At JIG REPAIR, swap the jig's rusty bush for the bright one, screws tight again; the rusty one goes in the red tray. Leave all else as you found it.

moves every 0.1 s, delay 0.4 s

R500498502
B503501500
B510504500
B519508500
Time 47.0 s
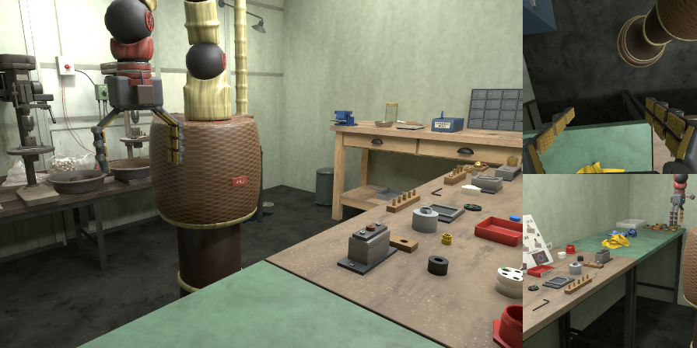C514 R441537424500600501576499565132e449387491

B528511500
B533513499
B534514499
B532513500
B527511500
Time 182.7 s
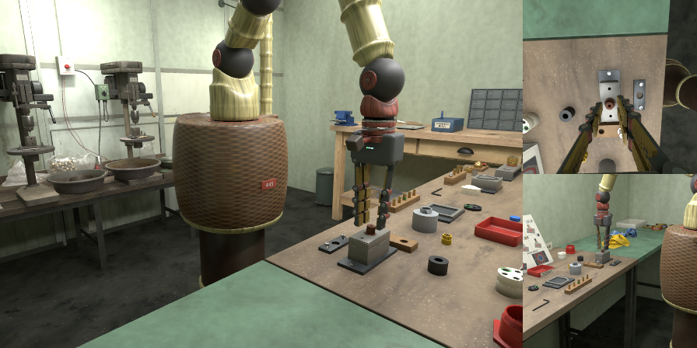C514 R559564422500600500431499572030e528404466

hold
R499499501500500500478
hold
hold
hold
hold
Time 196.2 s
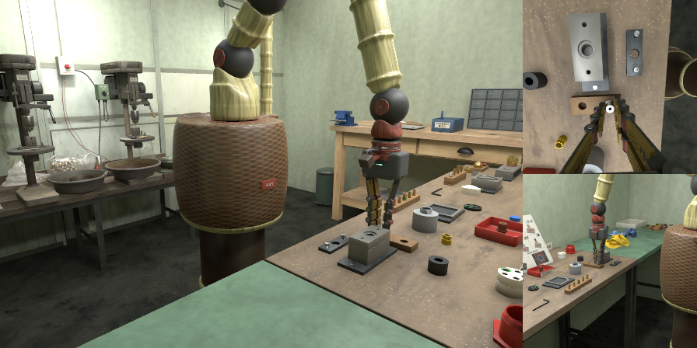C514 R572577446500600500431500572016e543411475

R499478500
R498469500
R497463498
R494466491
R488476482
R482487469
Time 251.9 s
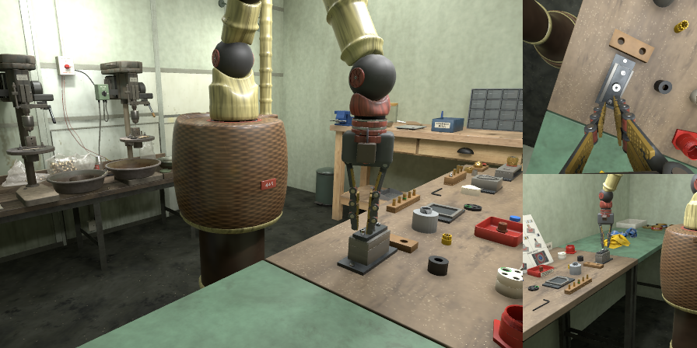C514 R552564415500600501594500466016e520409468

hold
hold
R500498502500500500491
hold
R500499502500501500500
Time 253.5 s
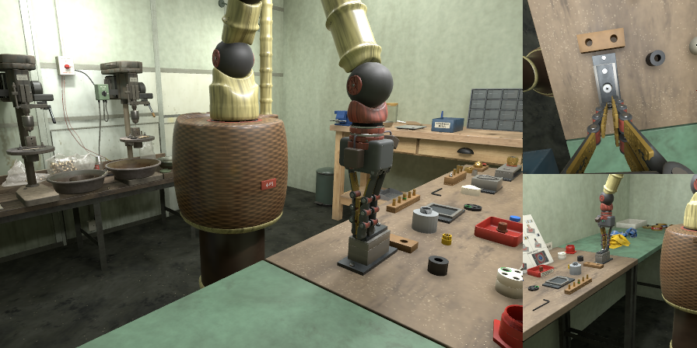C514 R552566416500600500554500416009e521411468

R499498504500548500500
R500498504500540499505
R499498503500525500500
R499497502500507500500
R498497501501479500500
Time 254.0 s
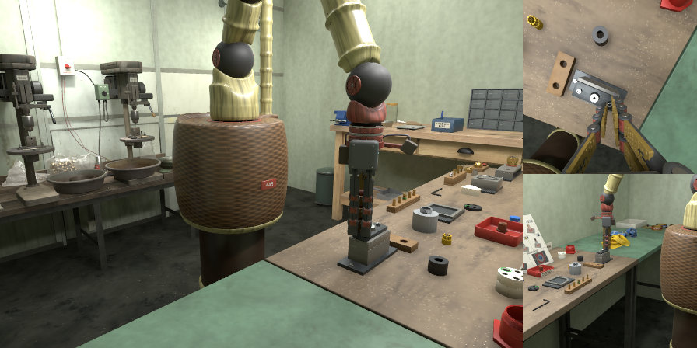C514 R552566417500600500458500409009e521410468

R497497499501455500500
R498498497500444500500
R499499497499442501500
R500499497499442501500
R501498498500443500500
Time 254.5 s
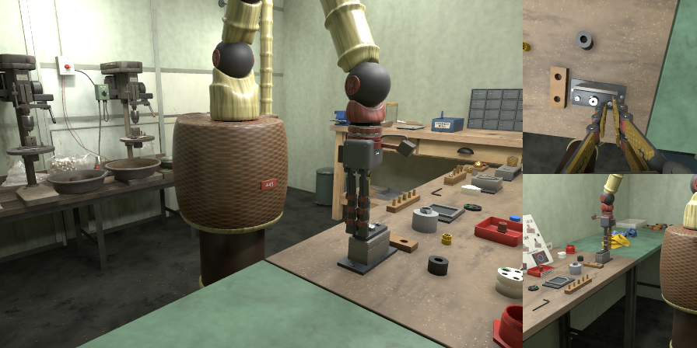C514 R551566418500600501460501409014e520410469

R501498498500443500500
R501498498500444500493
R501498499500449500500
R501498499500458500500
R501499500500475500500
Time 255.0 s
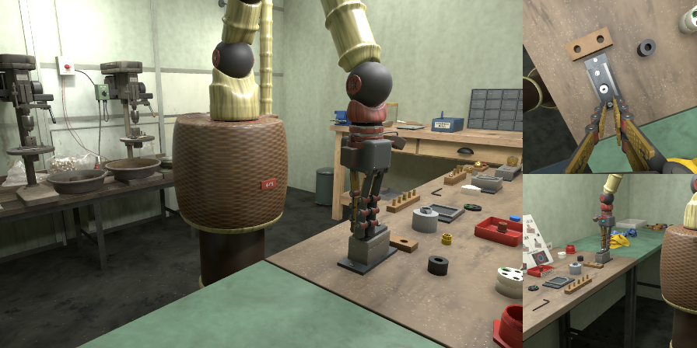C514 R552566416500600500560500420014e521411468

R500499501500494500500
R498498502500521500500
R497498503500544500500
R496498503500556500497
R497498504500558500497
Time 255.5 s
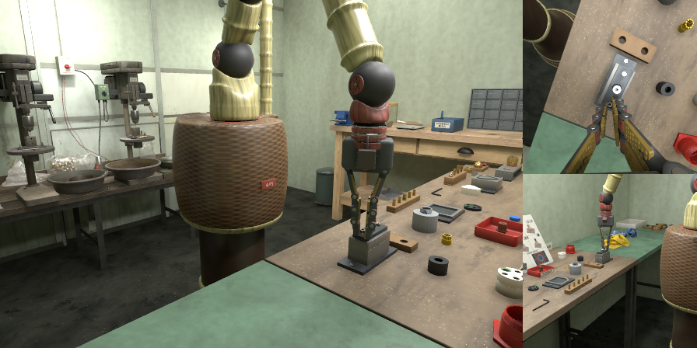C514 R553566415500600500595500468009e521411468

R497498504500558500497
R498498505500558500497
R499498505500557499497
R499498505500556499497
R500498504501551500497
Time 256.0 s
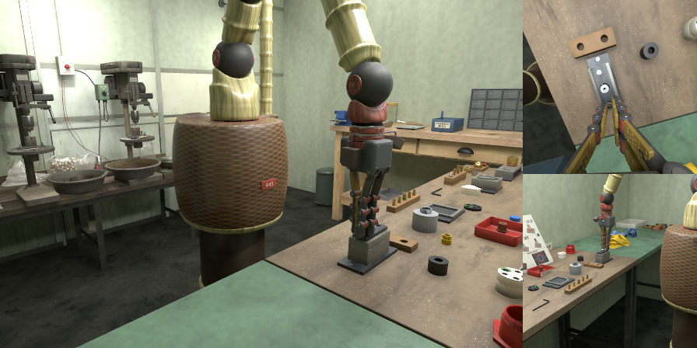C514 R552566416500600500539500408009e521411468

R500498504501542500505
R500498503500525500500
R499498502500506500500
R498498501500479500500
R497498499500455500500
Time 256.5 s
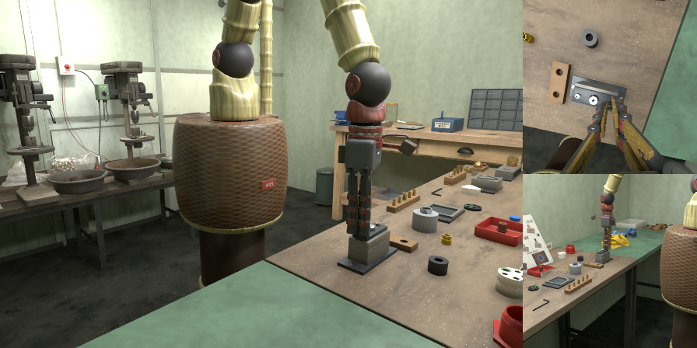C514 R552566418500600500444500417009e521410469

R498498498500444500500
R499499497500442500500
R500499497500443501500
R500499497500443501500
R501498498500442500500
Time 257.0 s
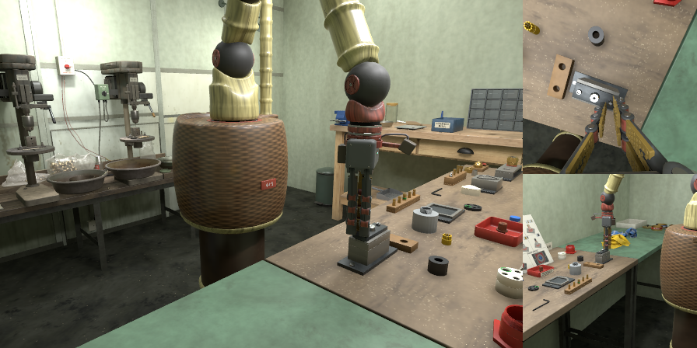C514 R551566418500600500470500405014e520410469

R501498498500443500493
R501498499499450500500
R502498500500459500500
R501498500500475500500
R499499501500493500500
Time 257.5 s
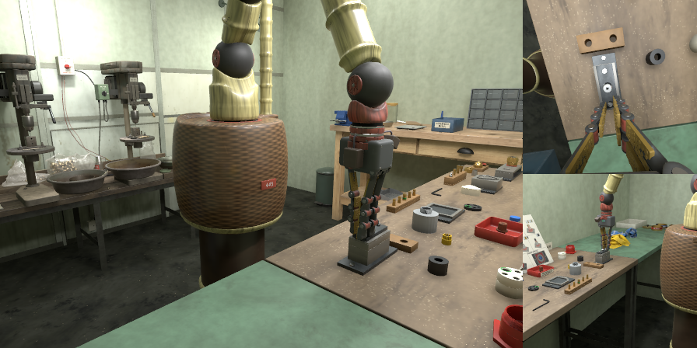C514 R552566416500600500575500434014e521411468

R497499502500521500500
R496498502500545500500
R496498503500556500496
R496498504500558499500
R497498504500558499500
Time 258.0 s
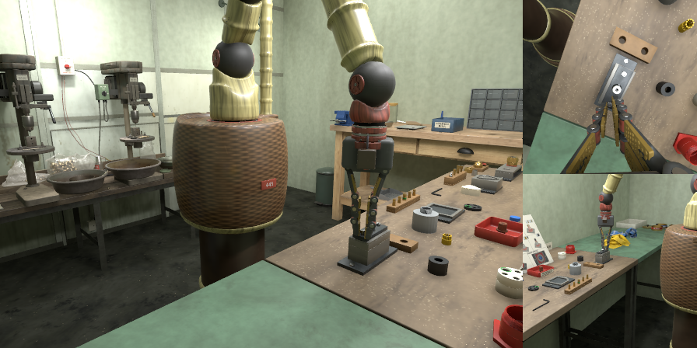C514 R553566415500600500593500464009e521411468

R498498504501558500500
R498498505501558500500
R499498505500557500500
R499498504500550500500
R500498504501541499510
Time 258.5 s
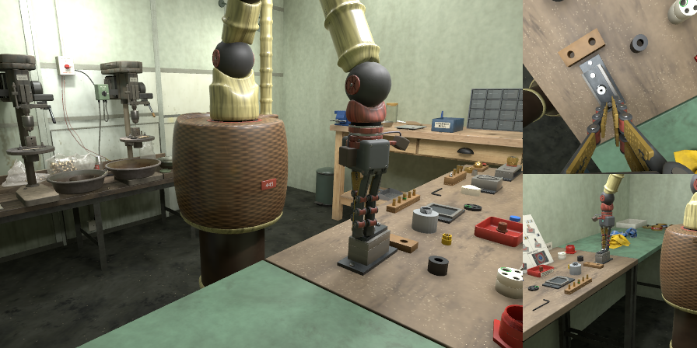C514 R552566416500600500519500402009e520410468

R499498503501526499505
R499498502500507500500
R498498501500479501500
R497498500500455501500
R498498498500443500500
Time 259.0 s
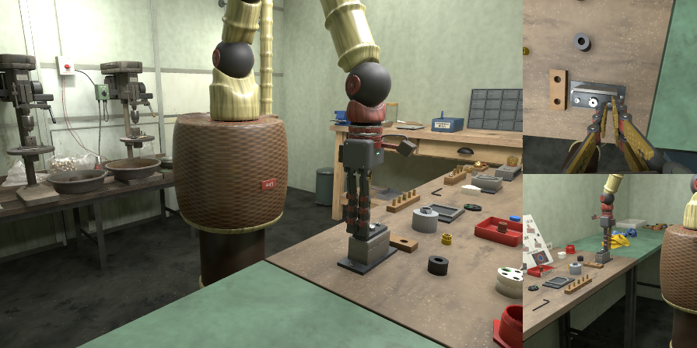C514 R552566418501600500436500424009e520410469

R499498497500441500500
R500499497500442500500
R500499497500442501500
R501499498500442501500
R502498498500443500493
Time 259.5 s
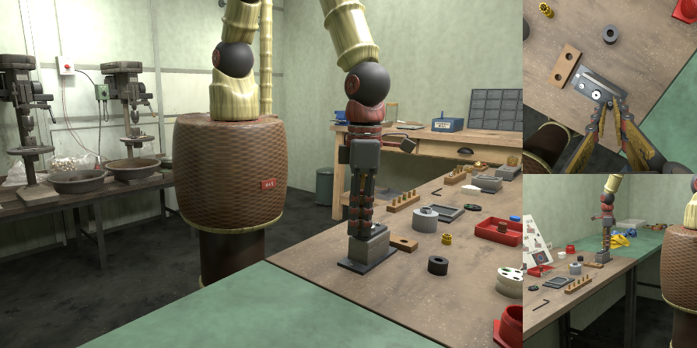C514 R551566417500600500491500400014e520410469

R501498499500449500500
R501498499500459500500
R500498500500476500500
R500498501500491500500
hold
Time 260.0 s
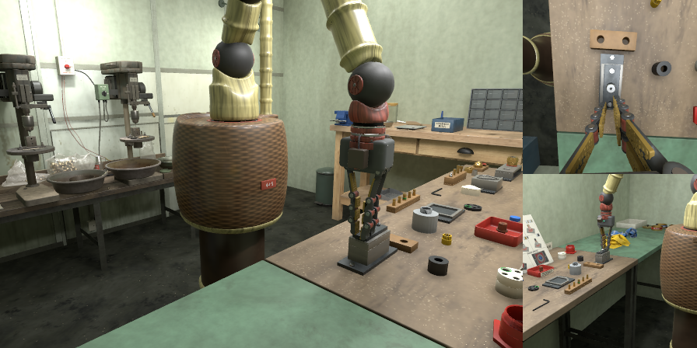C514 R552566416500600500582500443014e521411468

hold
R499498501500500500496
hold
hold
R498498502500524500500
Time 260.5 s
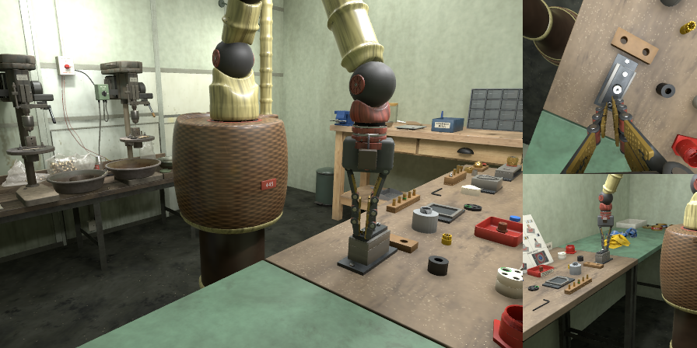C514 R553566415500600500595500470009e521411468

R496498503500548500500
R496498503500557499500
R497498504500557499500
R497498504500557500500
R498498504501558500500
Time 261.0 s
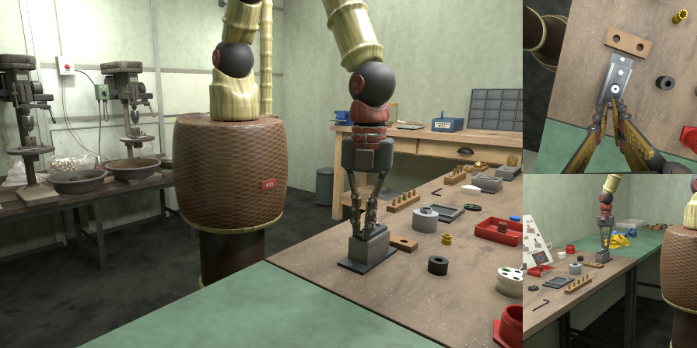C514 R552566415500600500586500449009e521411468

R499498505501558500500
R499498504500556500500
R500498504500550500500
R500498504500542499510
R500498503500525499505
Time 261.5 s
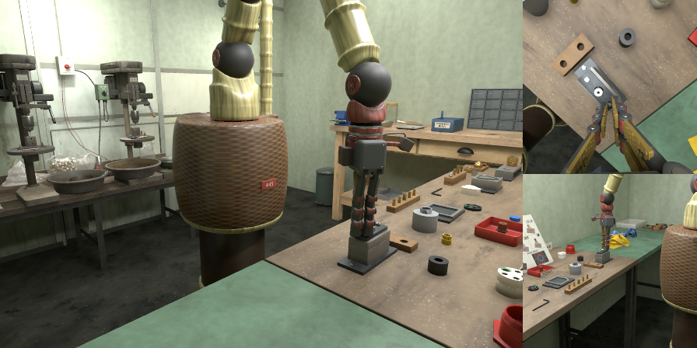C514 R552566417500600500487500401009e520411469

R499498502501506500500
R498498500501479501500
R499498497500456500500
R499499497500445500500
R499498497500442500500
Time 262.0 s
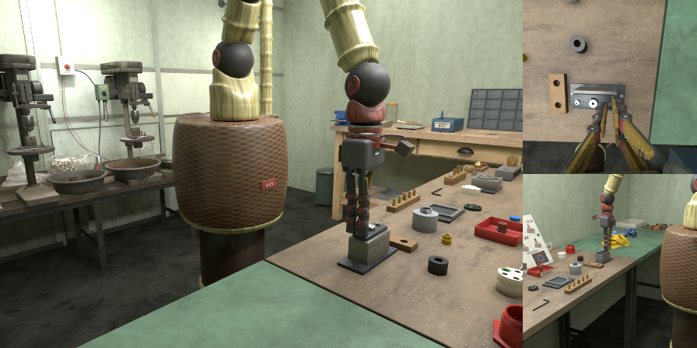C514 R552566418500600500433500426011e520410469

R499498498500442500500
R500498498499443500500
R500499498499443500500
R501498498500443500493
R502498499500449501500
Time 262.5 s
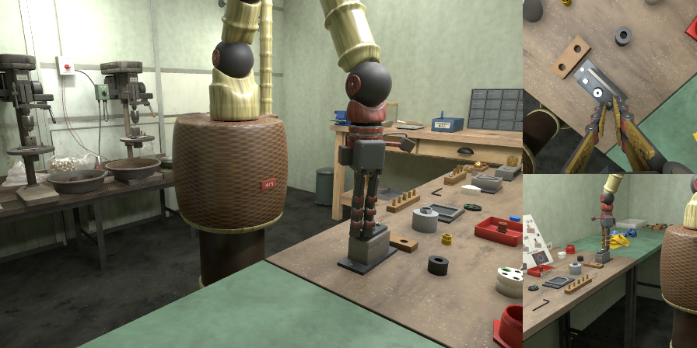C514 R551566417500600501512501401014e520411469

R502499499500459500500
R500499501500475500500
R499498501500493500500
R498498502500521500500
R497498502500545500500
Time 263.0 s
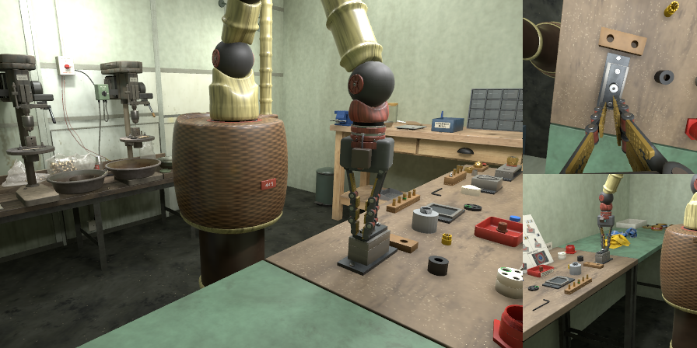C514 R553566415500600500592500461014e521411468

R496498503500556500497
R497498504500557500497
R497498504500557499497
R498498504500557499497
R498498505501558500500
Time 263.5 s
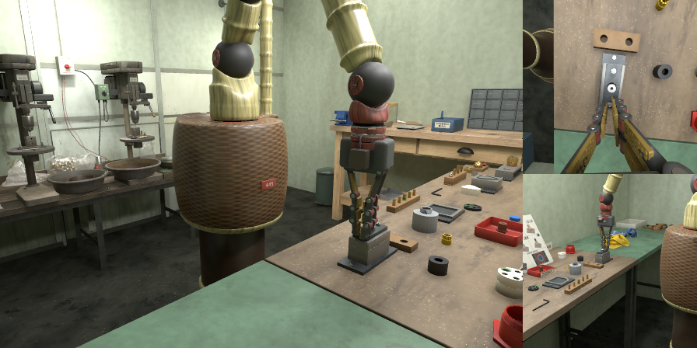C514 R552566416500600500566500425009e521411468

R499497504501557500500
R500497504500550500500
R500497504500541500505
R499497503500525500500
R499497502501507500500
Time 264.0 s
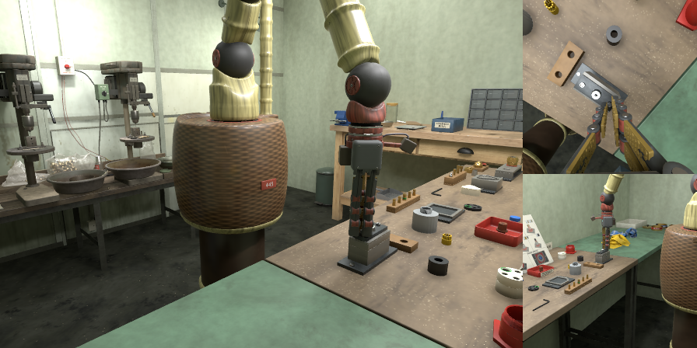C514 R552566417500600500477500403009e520411469

R498497501501479500500
R498497498500455500500
R498499497500444500500
R499499497500443500500
R500499497500443500500
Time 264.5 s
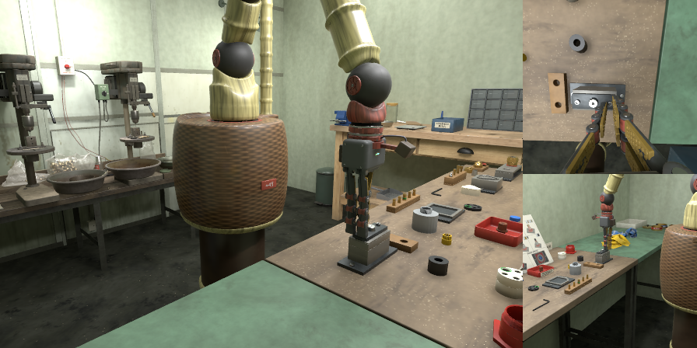C514 R552566418500600500443500418014e520410469

R501498497499442500500
R501498498499442500500
R501498499500444500493
R501499499500450501500
R501499499500458500500
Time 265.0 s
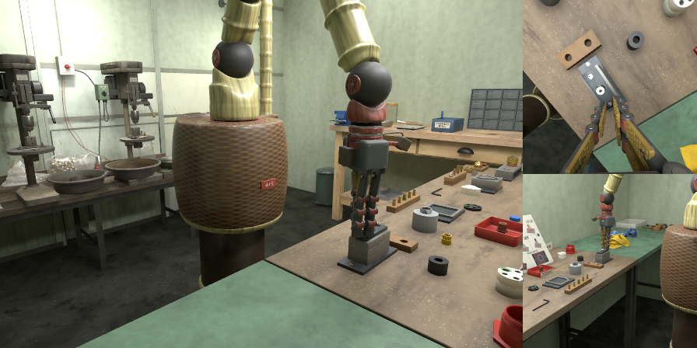C514 R551566416500600500532500405014e520411468

R501499500500474500500
R499498501500494500500
R498498502500521500500
R497498503500544500500
R496498503500556500497
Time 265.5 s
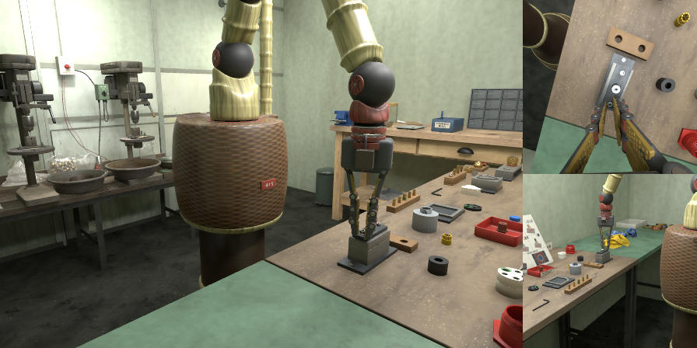C514 R553566415500600500595500468010e521412468

R497498504500558500497
R497498504500557499500
R498498504500557499500
R499498505500558500500
R499498505501557500500
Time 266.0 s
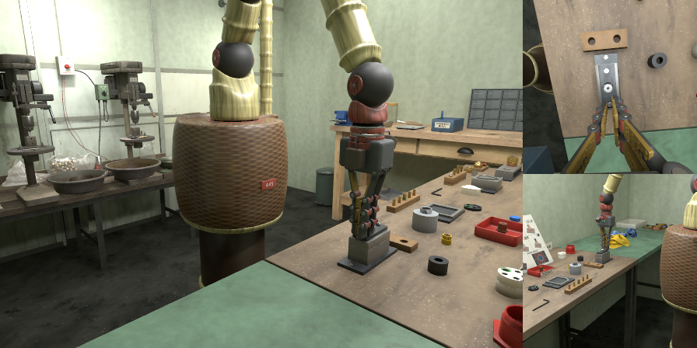C514 R552566416500600500557500418009e520411468

R500498504501550499500
R500498503500541500505
R500498503500525500500
R499497502500507500500
R498497500501479500500
